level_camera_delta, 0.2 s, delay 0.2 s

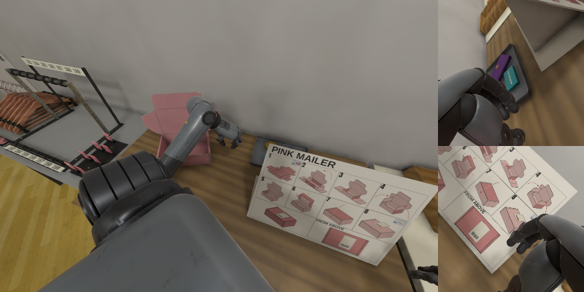R 470 467 -41, 1 98 18, 6 -18 98, 73, tips 17 2 123, 28 92 125, 6 91 125, -17 91 121. L 41 469 433, 5 97 24, -99 1 16, 23, tips 17 -27 123, 25 -67 124, 6 -67 124, -14 -67 121. Base. Head 49 48. Camera 1383, 0 74 67, 100 0 0

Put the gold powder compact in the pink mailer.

R500500500500500500501t500500500i500500500m500500500r500500500 L521504508500501500505t500504500i500497500m500497500r500497500 B500500500 E500500
